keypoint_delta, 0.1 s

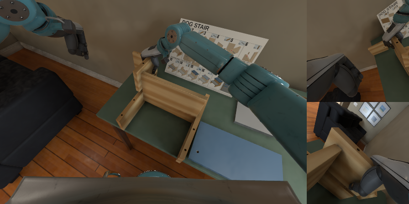R -19 414 469, -3 100 2, -86 -3 51, 11, tips 17 23 124, 21 49 125, 5 49 124. L -233 264 366, 0 100 0, -1 0 -100, 0, tips 21 -44 80, 18 -48 125, 6 -43 74. Base. Camera 1367, 0 83 56, 100 0 0

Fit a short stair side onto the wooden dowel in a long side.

R501507500490499506509500494t502544479i495468480m501485491 L500500501t500499499i500500500m500500500 B500500500
